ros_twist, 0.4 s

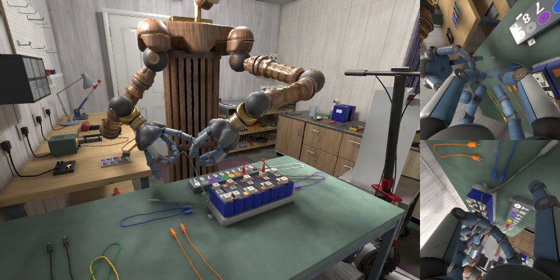R 514 -242 196, 35 62 -70, -86 52 3, 6, tips 0 -13 162, 116 0 177, 0 13 162, -116 0 177. L 561 -162 221, -35 -62 -71, -37 78 -50, 30, tips 0 25 179, 25 0 179, 0 -25 179, -25 0 179. Base. Camera 1236 -364 529, -89 32 -33, 34 94 1

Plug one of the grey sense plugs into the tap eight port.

right_twist: {linear: {x: 0.066, y: 0.112, z: -0.040}, angular: {x: 0.00, y: 0.00, z: 0.00}}
right_gripper: {position: 0.000}
right_thumb: {thumb_x: 0.000, thumb_y: 0.000, thumb_z: 0.000}
right_index: {index_x: 0.000, index_y: 0.000, index_z: 0.000}
right_middle: {middle_x: 0.000, middle_y: 0.000, middle_z: 0.000}
right_ring: {ring_x: 0.000, ring_y: 0.000, ring_z: 0.000}
left_twist: {linear: {x: 0.000, y: 0.000, z: 0.000}, angular: {x: 0.00, y: 0.00, z: 0.00}}
left_gripper: {position: 0.030}
left_thumb: {thumb_x: 0.000, thumb_y: 0.000, thumb_z: 0.000}
left_index: {index_x: 0.000, index_y: 0.000, index_z: 0.000}
left_middle: {middle_x: 0.000, middle_y: 0.000, middle_z: 0.000}
left_ring: {ring_x: 0.000, ring_y: 0.000, ring_z: 0.000}
cmd_vel: {linear: {x: 0.000, y: 0.000}, angular: {z: 0.000}}
